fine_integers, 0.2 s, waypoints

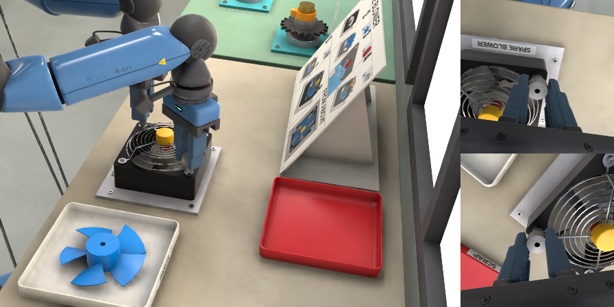R 410 -91 95, 0 0 -100, -66 75 0, 24. L 314 53 96, 0 0 -100, 25 97 0, 25. Base. Camera 435 -988 746, 4 81 -58, 100 -1 6
41017,-9130,9494,-11044,29388,0,2435,31397,5254,9557,-3933,-31149,-21,2459,0,0,0

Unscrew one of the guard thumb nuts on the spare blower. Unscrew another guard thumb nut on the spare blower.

41116,-9185,9462,-18052,25688,9,0,31443,5120,9528,4126,-31120,-13,0,-6,5,1
